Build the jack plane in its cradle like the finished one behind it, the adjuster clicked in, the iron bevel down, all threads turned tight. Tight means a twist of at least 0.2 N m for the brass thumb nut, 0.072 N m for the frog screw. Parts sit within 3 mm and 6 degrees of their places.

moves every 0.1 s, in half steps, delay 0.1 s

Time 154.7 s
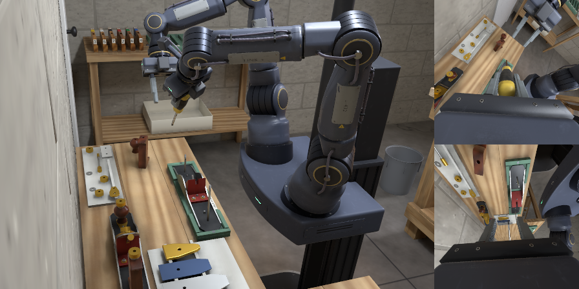C528 R468626550518580443595500531046e529552600 L480609512480575563564461567029e569553467

R522460415477500495500 L491534502543436446500
R523464421479500495500 L493538503544440444500
R520468433482500496500 L495542503544444443500
R514476450487500495500 L495540503539454447500
R508486475 L498524501524474469500
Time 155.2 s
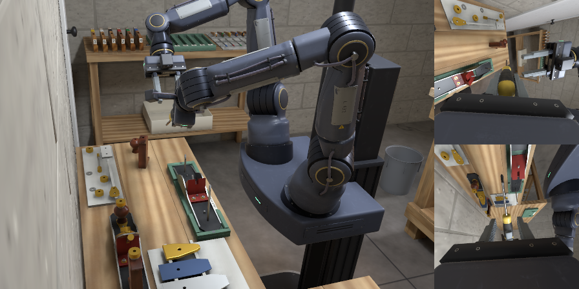C528 R473617530522568430595500531046e529552599 L478619512475559577495420559029e565553466

hold
R504498501 L503498503500498500500
hold
hold
hold
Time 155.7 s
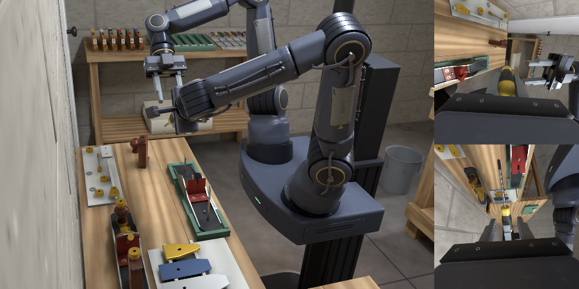C528 R474616528523566428595500531046e529552598 L477621513473556579483417553029e563554466

hold
hold
R501500502
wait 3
R505510487500500502500
R511522472
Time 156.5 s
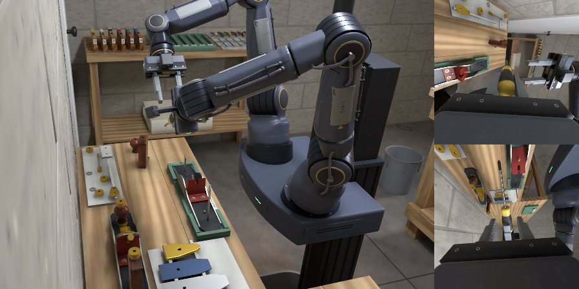C528 R473616528523566428595500531046e529552598 L477621513474556579484417553029e563554466

R513530462
R513532462
R512532466
R513526470
R508516481
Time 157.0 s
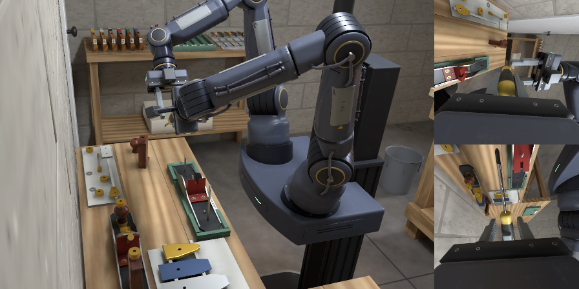C528 R476624519523566428595500531046e526552593 L477621513474556579484417553029e563554466

hold
hold
R501498502500500500460
R501498502500500500460
R502498500500500500460
hold
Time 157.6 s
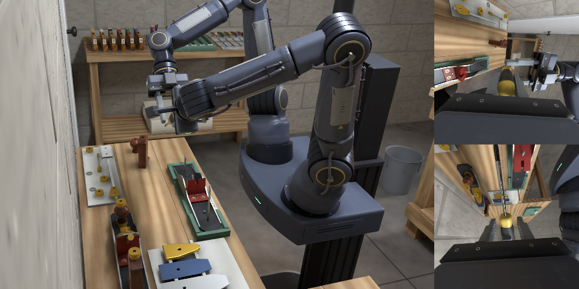C528 R477626517523566428595501531046e526552592 L477621513474556579484417553029e563554466

R504498501500500500460
R504498501500500500471
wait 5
L502500500500500500521
hold
hold
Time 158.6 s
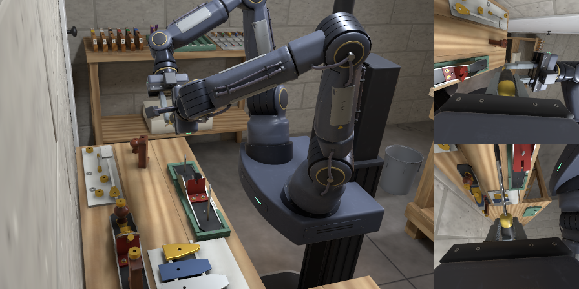C528 R477626517523566428595501531027e526552592 L478621513474556579484417553029e563554466

hold
hold
hold
L507490489
L513476470
L517466453
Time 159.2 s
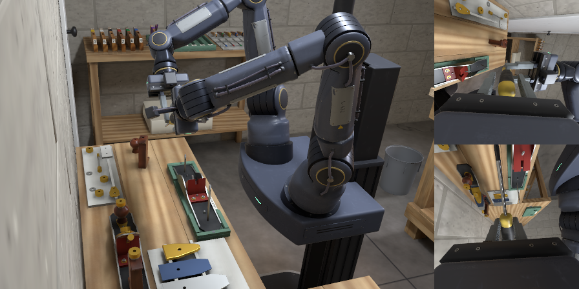C528 R477626517523566428595500531027e526552592 L478621512474556579484417553050e564554466

L519462445
L519468445493504504500
L521486447481514512500
R500510500507500504500 L523508446466526521497
R499532496519500506500 L524530442454536528500
